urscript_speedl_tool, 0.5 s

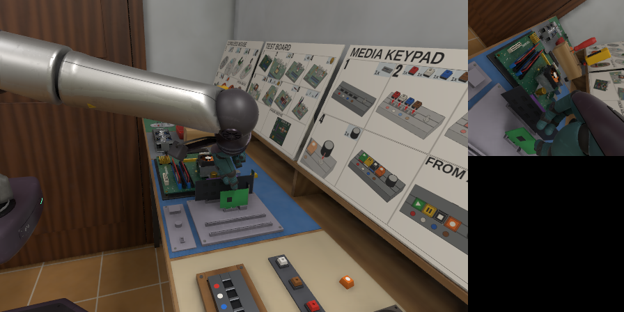R 12 292 554, 29 94 19, -36 -7 93, 13, tips 15 33 124, 23 61 126, 6 61 125, -10 40 66, -21 39 59. Base. Camera 372, 2 38 92, 100 -6 0

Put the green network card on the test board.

speedl(in_tool([0.012, -0.003, 0.038, 0.00, 0.00, 0.01]), a=5)
rq_move(221)
set_thumb([0.000, 0.000, 0.000])
set_index([0.000, 0.000, 0.000])
set_middle([0.000, 0.000, 0.000])
set_ring([0.000, 0.000, 0.000])
set_little([0.000, 0.000, 0.000])
set_base([0.000, 0.000, 0.000])
